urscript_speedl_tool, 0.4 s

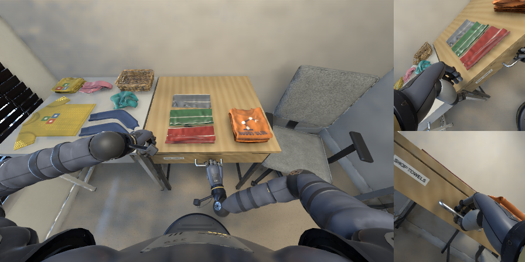R 60 696 309, -10 66 74, -9 -75 65, 0, tips 17 41 123, 27 52 123, 4 50 122, -12 49 120, -26 54 109. L -189 484 278, 0 100 0, -15 0 -99, 29, tips 15 -25 124, 21 -69 125, 4 -69 126, -12 -69 122, -27 -71 109. Base. Head 0 52. Camera 1406, 0 79 61, 100 0 0

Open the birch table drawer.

speedl(in_tool([0.007, -0.037, -0.036, 0.00, 0.00, 0.00]), a=5) # right
rq_move(255) # right
set_thumb([0.000, 0.000, 0.000]) # right
set_index([0.000, 0.000, 0.000]) # right
set_middle([0.000, 0.000, 0.000]) # right
set_ring([0.000, 0.000, 0.000]) # right
set_little([0.000, 0.000, 0.000]) # right
speedl(in_tool([0.000, 0.000, 0.000, 0.00, 0.00, 0.00]), a=5) # left
rq_move(179) # left
set_thumb([0.000, 0.000, 0.000]) # left
set_index([0.000, 0.000, 0.000]) # left
set_middle([0.000, 0.000, 0.000]) # left
set_ring([0.000, 0.000, 0.000]) # left
set_little([0.000, 0.000, 0.000]) # left
set_base([0.000, 0.000, 0.000])
set_head([0.00, 0.00])
